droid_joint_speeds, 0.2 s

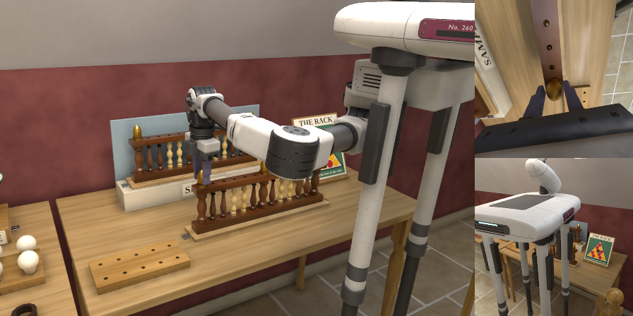R joints -105 93 84 118 85 94 81, 541 310 180, 1 0 -100, -100 7 -1, 35. Torso joints 630. Base. Camera -283 897 635, 70 -61 -36, -65 -76 3

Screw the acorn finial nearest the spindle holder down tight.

[0.00, 0.11, 0.07, -0.01, -0.06, -0.09, -2.21, 0.68, 0.000, 0.000, 0.000, 0.00]
